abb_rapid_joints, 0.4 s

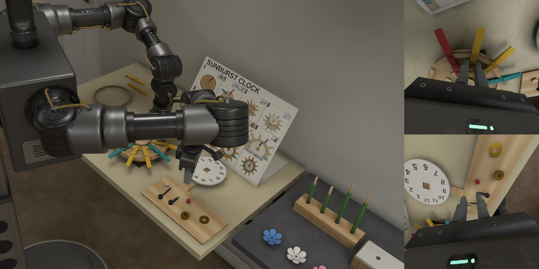R joints 99 27 -117 116 -66 -3 36, 451 -200 97, 0 0 -100, -64 -77 0, 21. L joints 89 8 -112 98 -68 -4 -11, 473 70 49, 0 0 -100, -17 -99 1, 13. Torso joints 755. Base. Camera -76 -1122 1138, 40 66 -63, 89 -44 10
T_ROB_R: MoveAbsJ [98.8,27.3,-117.3,116.4,-65.9,-2.7,36.1], vmax, fine, tool0;
T_ROB_R: g_MoveTo 21.1;
T_ROB_L: MoveAbsJ [89.3,8.4,-112.3,97.9,-67.5,-3.5,-10.8], vmax, fine, tool0;
T_ROB_L: g_MoveTo 13.4;
Set_torso [755.0];
Set_base [0.0,0.0,0.0];

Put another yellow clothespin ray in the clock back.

T_ROB_R: MoveAbsJ [98.8,27.3,-117.3,116.4,-65.8,-2.7,36.1], vmax, fine, tool0;
T_ROB_L: MoveAbsJ [89.4,8.1,-112.4,97.8,-67.8,-3.7,-10.5], vmax, fine, tool0;
T_ROB_L: g_MoveTo 28.4;
